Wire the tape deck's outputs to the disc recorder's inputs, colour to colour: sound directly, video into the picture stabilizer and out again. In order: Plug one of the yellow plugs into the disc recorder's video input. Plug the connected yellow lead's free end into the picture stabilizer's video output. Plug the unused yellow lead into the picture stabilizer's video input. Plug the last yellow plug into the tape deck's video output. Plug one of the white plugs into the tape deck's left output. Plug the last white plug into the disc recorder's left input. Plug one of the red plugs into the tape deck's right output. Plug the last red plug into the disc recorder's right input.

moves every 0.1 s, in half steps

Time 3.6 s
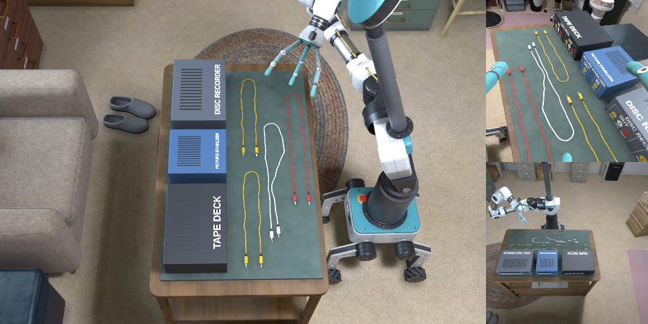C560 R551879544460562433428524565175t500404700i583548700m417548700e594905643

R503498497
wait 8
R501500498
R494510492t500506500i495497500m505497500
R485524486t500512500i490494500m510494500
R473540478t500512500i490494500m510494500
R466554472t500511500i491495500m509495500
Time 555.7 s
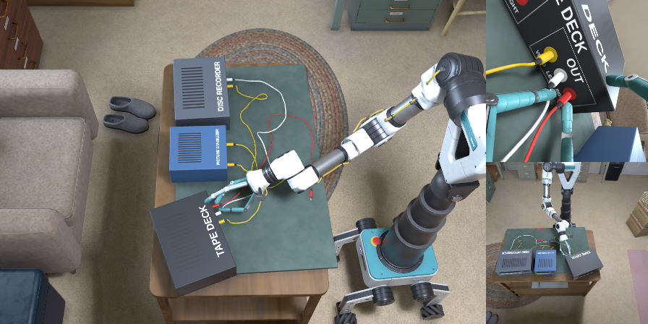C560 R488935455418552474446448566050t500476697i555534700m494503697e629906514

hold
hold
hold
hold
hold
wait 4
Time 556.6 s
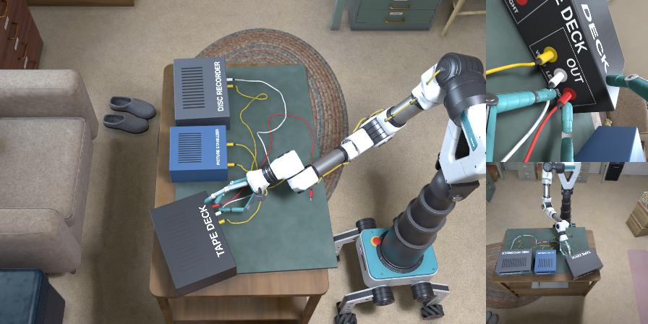C560 R488935455418552474446448566050t500476697i555534700m495503697e629906514

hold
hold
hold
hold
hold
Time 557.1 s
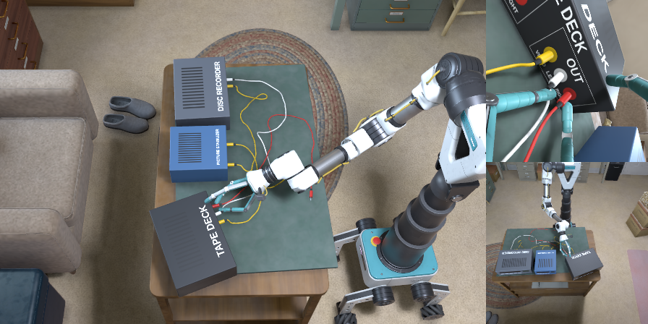C560 R488935455418552474446448566050t500476697i555534700m495503697e629906514

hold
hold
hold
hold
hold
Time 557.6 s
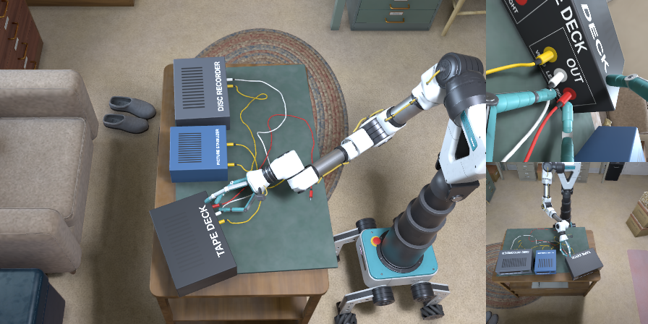C560 R488935455418552474446448566050t500476697i555534700m495503697e629906514

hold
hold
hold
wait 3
Ri472482498
hold
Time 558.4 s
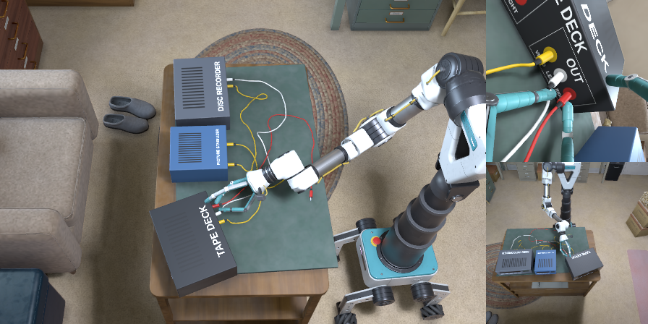C560 R488935455418552474446448566050t500476697i555534700m496503697e629906514

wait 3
Rt500512497i474483498m515491493
Rt500507499i482487499m508494496
Rt500502500i488491500m502497499
hold
hold
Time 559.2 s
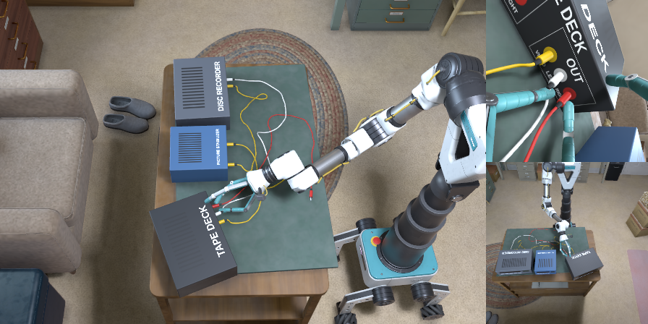C560 R488934455418552474446448566051t500474698i555534699m497504697e629906514

Ri488491500
Rm502497499
hold
hold
hold
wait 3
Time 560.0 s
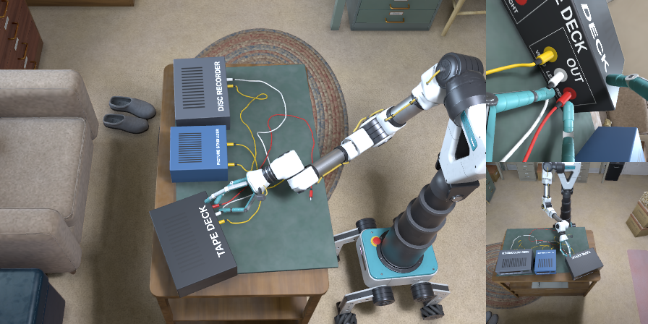C560 R488935455418552474446448566051t500474698i556534699m496504697e629906514

hold
hold
hold
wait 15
R505504505
hold
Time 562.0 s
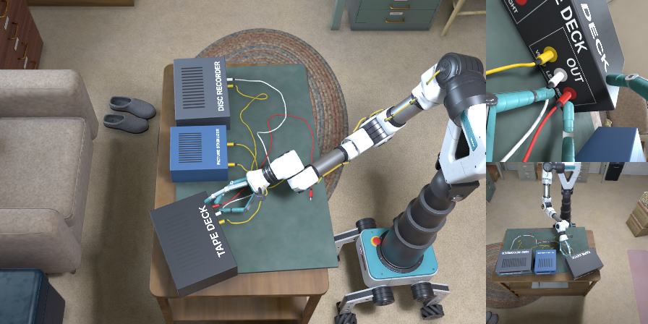C560 R488934455418552474446448566052t500474698i556534699m496504697e629906514

hold
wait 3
R502498499500500500500
hold
hold
hold
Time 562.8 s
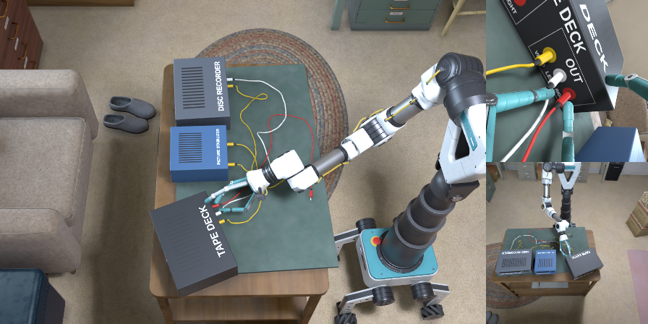C560 R488934455418552474446448566051t500474698i555533699m496504697e629906514

hold
R502498499500500500500
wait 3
R503502503i488492500m501498499
R503506505499500498500t500500501i485490500m493503501
R502506507495500496500t500494501i480487500m480510502
R500504508491502495500t500491501i477485500m474514502
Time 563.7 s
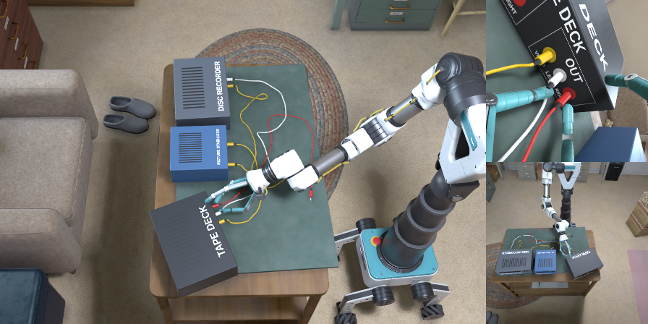C560 R488934455419552473446449567059t500470699i555532699m488507698e629906514

R498504508488502497500t500493500i474484500m480511501
R498506508486502496500t500497500i470483499
R498506506489502495500i466483498
R500508506i462482496
R500508506495502495500t500504499i458482495
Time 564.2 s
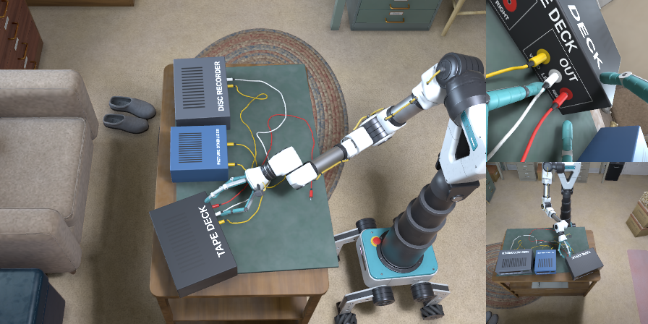C560 R488933456419550470446455571078t500459700i553525700m468518699e629906515

Rt500505499i454482493
Rt500506499i451481492
Rt500507499i447480490
Rt500509499i444479489
Rt500510499i443479488
Rt500511499i443480488
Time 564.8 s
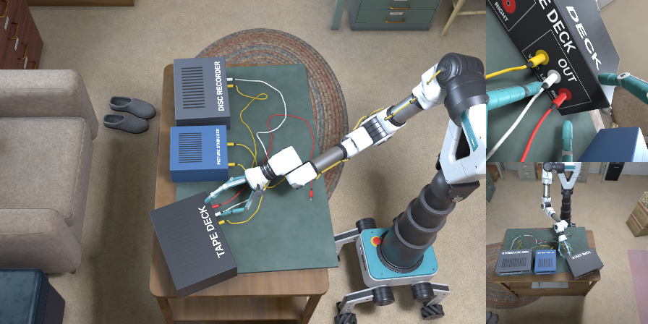C560 R487933455419549469446455571077t500459700i551525701m468518699e628906515

hold
Rt500512498i443480487
Rt500513498i443480487
Rt500514498i443480487
Rt500514497i444480487
Rt500515497i444480487
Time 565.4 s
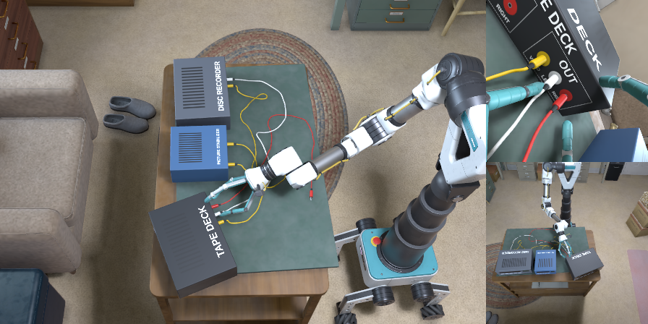C560 R487933455419549469445455571075t500461700i548528701m468518699e628906515

hold
Rt500515498
Rt500515498
Rt500516498
Ri446477487
hold
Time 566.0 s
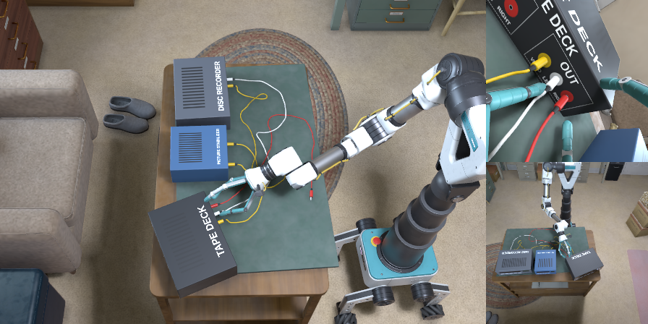C560 R487933455419549469445455571074t500462700i547530700m468518699e628906515

R503512511t500505498i454480490m492505500
R504508509t500497499i459482492m487507500
R504506507t500490499i463484493m485509500
R507504504t500488499
R509504505t500489500i465487494m495503500
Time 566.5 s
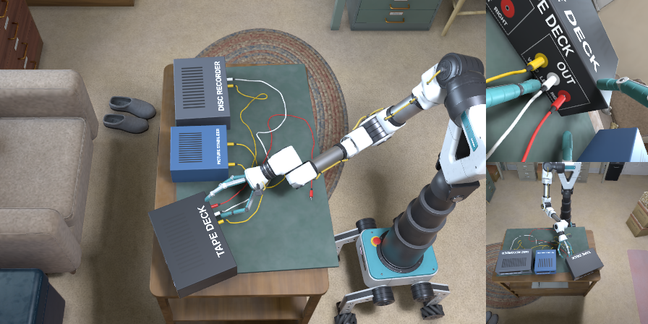C560 R487932455419550469446456571091t500450699i543527700m452528699e628906515

R511506505t500492500i468488494
R511506507t500496501i470488495
R512508508i473489495
R513508506i474490496
R515508506i476491496
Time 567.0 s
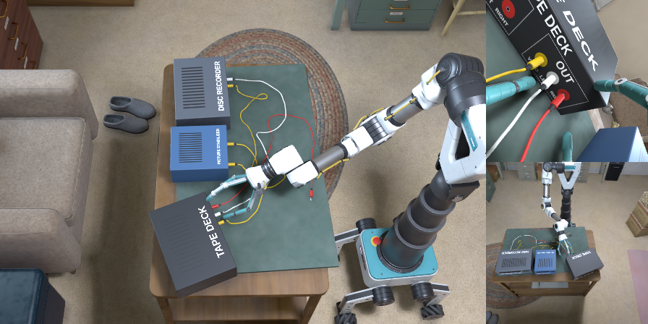C560 R488931455419550469445457572094t500444700i541526699m452528699e629906515

R515506506i478491496
R517506507i482492497
R517498505i500498500
R520486503i522508503
R520482501502500499500i525510503
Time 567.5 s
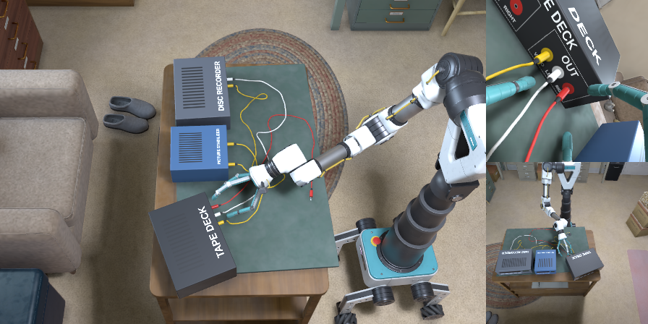C560 R492932457420551470445457572091t500444700i537523699m452528699e631907517

R516474502504500493500i517507501
R512462501506500487500i508503500
R510452503507500481500e456478517
R510444503511500476500
R509440505511500474500
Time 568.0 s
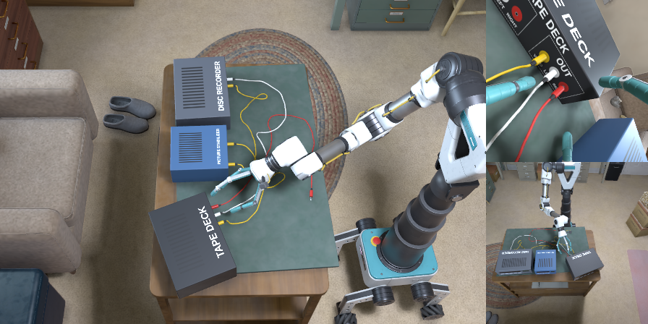C560 R494925458425559472442460571099t500444700i549528699m452528699e627905519

R510438503512500472500
R510438503512500472500
R510440501509500474500
R508448502508500477500
R508460502507500483500
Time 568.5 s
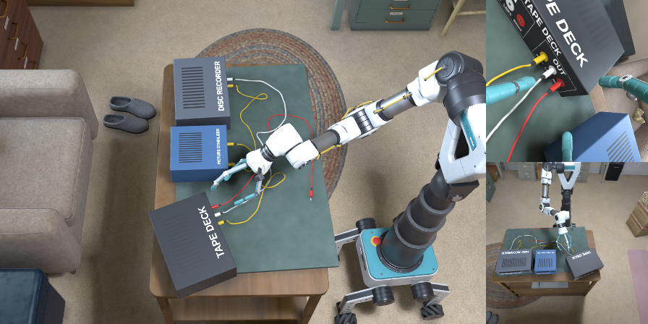C560 R496914459438575477434467568099t500444700i549528699m451528699e614898517

R506474500505500489500
R504486499
hold
hold
hold
R491508494500498500500
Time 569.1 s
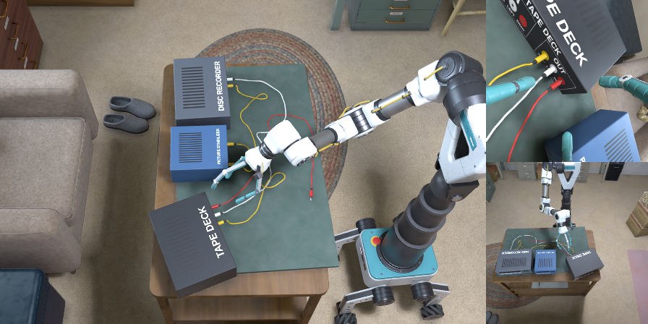C560 R497912459441578478433468567099t500444700i549528699m452528699e611896516

R481520486501498498500
R468534479501498496500
R463542475502498494500
R463540475502496494500
R470536481e476482487
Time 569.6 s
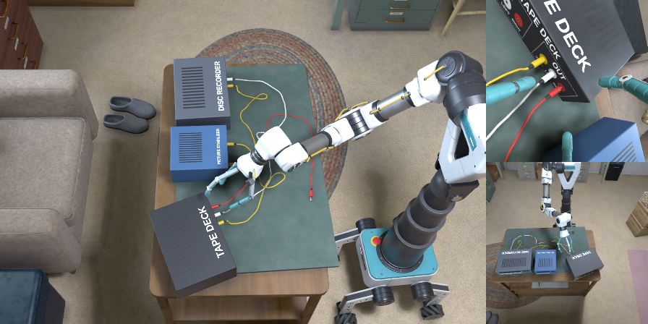C560 R491919456443579478431469566099t500444700i549528699m452528699e607893512

R481534486
R491534494
R501534498
R502530499
R502522499
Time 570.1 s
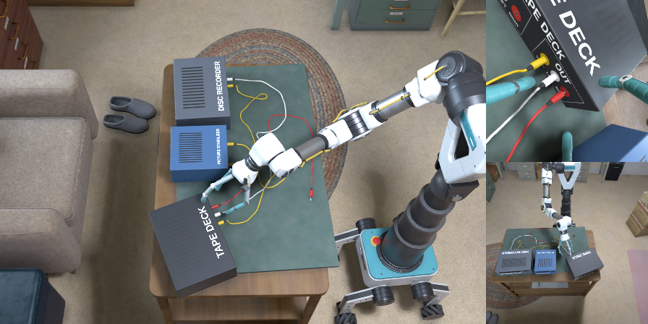C560 R489926455444580477430470565099t500444700i549528699m452528699e607893511

R502514499t500502500i497499500m502498500
R502508499t500505500i495497500m504497500
R504504499m504497500
R504504501t500505500i500500501m505498500
R504504501t500505500m505498500
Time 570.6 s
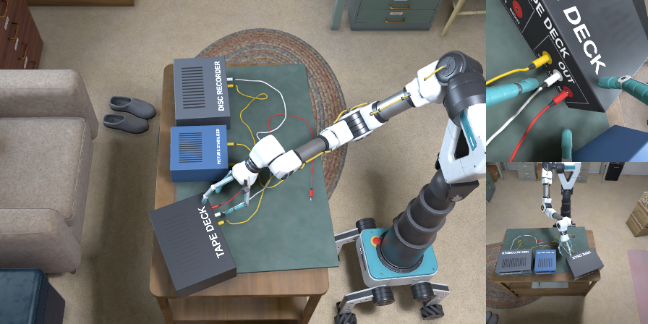C560 R489928455444580477430470565091t500449700i547527699m456525699e608894511

R504506501t500505500m504498500
R504506501t500505500i500501500m504497500
Rt500505500i500501500m504497500
R504504501t500505500i500501500m504497500
Rt500505500i499500500m504498500
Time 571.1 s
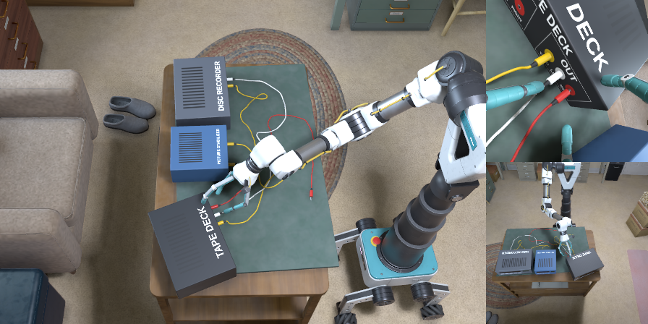C560 R489929455444579477431470565084t500458700i552529700m463521699e609894512

R504502501t500505500i499500500m504498500
Rt500505500i499500500m504498500
R504502501t500505500i499500500m504498500
Rt500505500i499500500m504498500
Rt500506500m504498500
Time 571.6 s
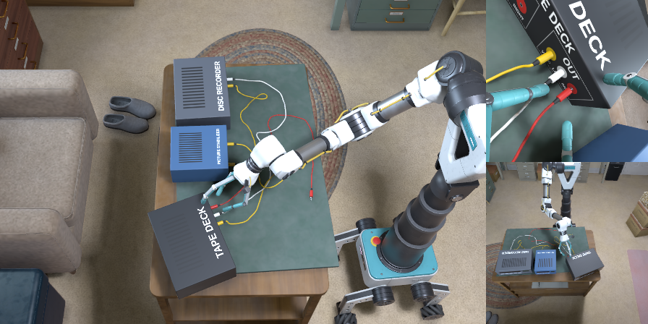C560 R489930455444580477430470565076t500466700i555531699m469518699e609895512

R502502501500500500500t500506500i498500501m504497500
R502502501499500504500t500506500m504497500
R502506501498500508500t500506500i498500501m504497500
R502510499494500513500t500506500i499501500m505498500
R501514498493500519500t500506500i499501500m505498500
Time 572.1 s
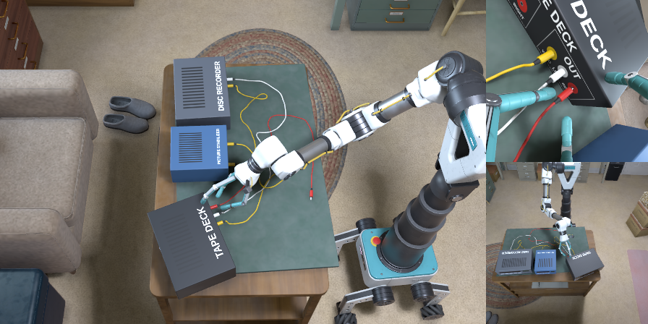C560 R489931455441577476431468565066t500476700i557532699m475514699e611896513

R501518498489500524500t500506500m504498500
R499520498488502528500t500506500m504497500
R499520498488502530500t500506500i498500500m504497500
R497520495490500530500t500506500i498500501m504498500
R497518495490500528500t500506500m504498500
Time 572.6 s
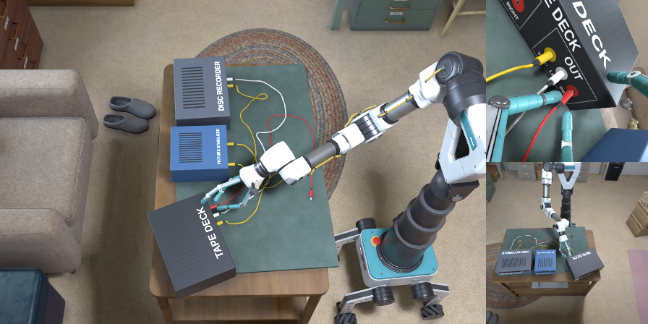C560 R488933455429565471438462568057t500485700i560533699m481511699e621902515

R498514493492500523500t500506500i498500501m504498500
R500510494493500519500t500500499i499500500m504498500
R499506496t500499500i499500500m504498500
R499504496498500508500t500498500i500499500m504498500
Rm504497500
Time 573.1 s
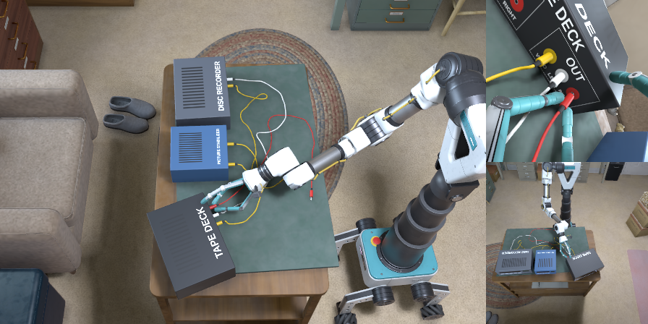C560 R487936454421553468443457570052t500488700i562536699m487508700e626905514

Rt500501500i498498501m501499500
Rt500507498i491494501m507496497
Rt500512496i483490501m513492494
Rt500514495i479487501m517490493
R502500499500500500500t500512495m515488493
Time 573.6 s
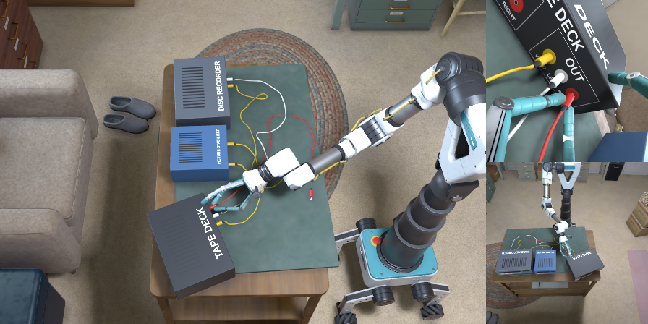C560 R487935454421552468443457570046t500492699i559534700m491508699e627905514

Ri482489500m514487493
Ri483490500
Rm514486493
hold
hold
Rt500511496i483491500m513486493
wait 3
Ri483492500m512485494
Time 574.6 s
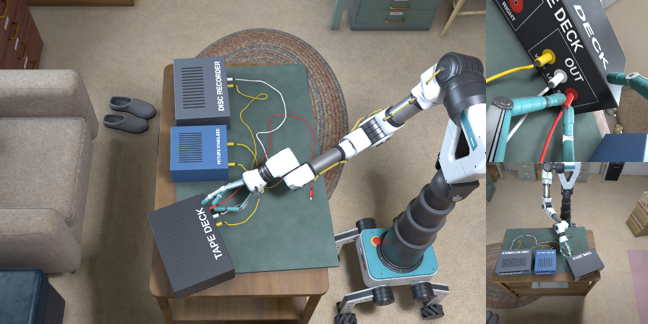C560 R486935453421552468444457570046t500492698i558534700m491507698e627906513

hold
R502504501500500500500t500514495i478489500m516483492
R500506500497502503500t500515494i477489500m517483491
R499510498495502505500m517482491
R497512497494502507500
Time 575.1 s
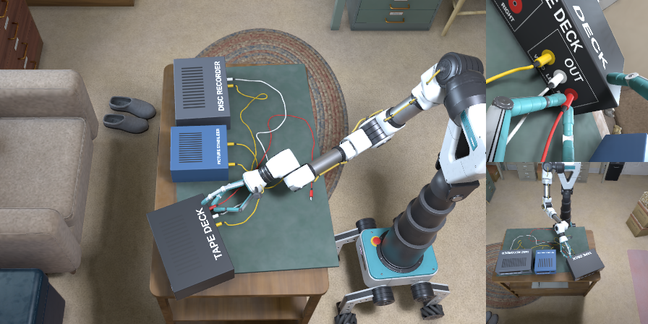C560 R486935453419549467445457571045t500492698i557534700m491507699e628906513

R497512497494502507500e507504496
hold
hold
hold
R502508501t500513495m516481491
hold
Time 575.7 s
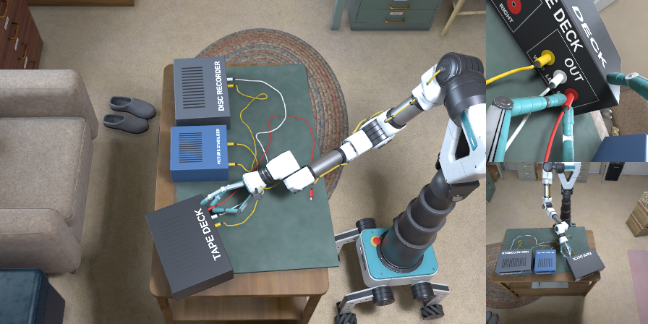C560 R485935452418546467446457573045t500492698i557534700m490507699e628906512

hold
hold
Ri478491499m516481491
hold
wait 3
R501510502498502499500
